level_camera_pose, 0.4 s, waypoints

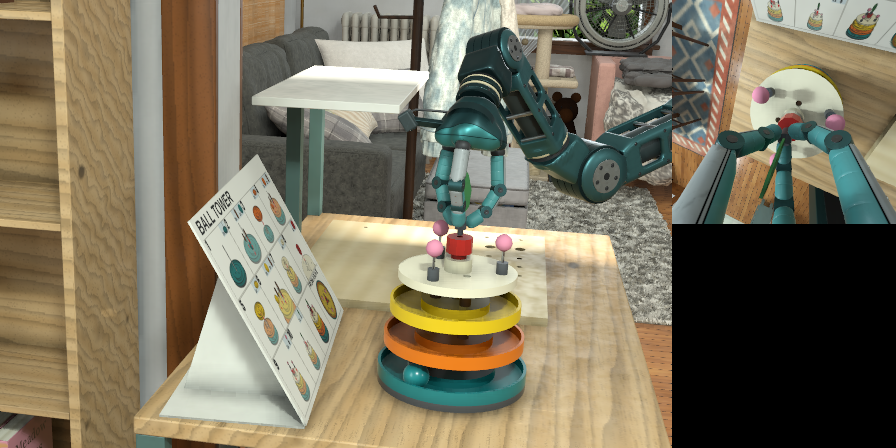R 182 340 1282, -9 97 -22, 37 23 90, 11, tips 0 -12 152, 13 7 152, -12 7 152. Base. Camera 585, 1 27 96, 100 -3 0
R545585571491597478537523590011t500500500i500500500m500500500 B500500500

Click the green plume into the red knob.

R545587571491597478537523590000t500508496i486493492m513495493
